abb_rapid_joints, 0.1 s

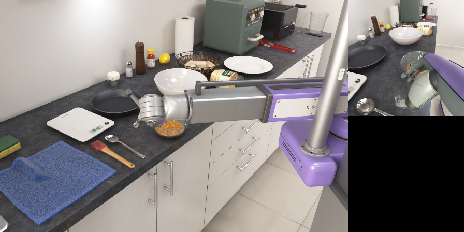R joints -97 93 205 -52 -99 147, 144 707 1013, 43 46 -78, 73 -68 0, 36, tips 15 19 122, 24 70 123, 6 69 123, -9 31 79, -18 32 71. Torso joints 631. Camera -855 725 1606, 86 -11 -50, -11 -99 2
MoveAbsJ [-96.7,92.5,205.4,-51.5,-99.3,147.5], vmax, fine, tool0;
g_MoveTo 35.7;
Set_thumb [15.3,19.1,122.3];
Set_index [23.8,70.2,123.2];
Set_middle [6.0,69.3,123.1];
Set_ring [-8.8,31.3,78.9];
Set_little [-18.4,31.9,70.7];
Set_torso [630.7];

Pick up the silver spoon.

MoveAbsJ [-96.7,92.1,206.9,-51.1,-99.1,147.7], vmax, fine, tool0;
g_MoveTo 25.0;
Set_thumb [15.3,26.7,122.3];
Set_index [23.8,65.4,123.1];
Set_middle [6.0,65.9,123.1];
Set_ring [-9.0,31.3,78.8];
Set_little [-18.1,32.1,70.9];
